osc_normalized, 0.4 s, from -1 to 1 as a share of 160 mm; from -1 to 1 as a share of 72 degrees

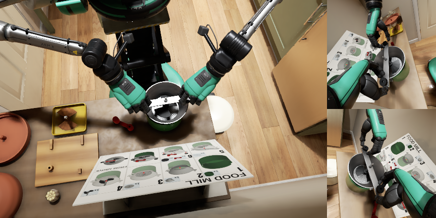R 449 -65 140, 0 -1 -100, 79 61 -1, 32, tips 15 24 125, 23 71 126, 6 70 125, -10 41 66, -22 39 60. L 464 112 140, -1 2 -100, -38 93 2, 31, tips 15 -24 124, 24 -70 125, 6 -70 125, -10 -40 65, -22 -40 58. Base. Camera 736 -51 800, -35 9 -93, 24 97 0

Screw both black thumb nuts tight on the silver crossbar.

[0.002, -0.005, -0.001, -0.006, 0.003, 0.476, 0.34, 0.000, 0.000, 0.000, 0.000, 0.000, 0.000, 0.000, 0.000, 0.000, 0.000, 0.000, 0.000, 0.000, 0.000, 0.000, 0.000, 0.003, 0.000, -0.001, -0.007, 0.474, 0.34, 0.000, 0.000, 0.000, 0.000, 0.000, 0.000, 0.000, 0.000, 0.000, 0.002, 0.002, 0.006, 0.000, 0.000, 0.000, 0.000, 0.000, 0.000]
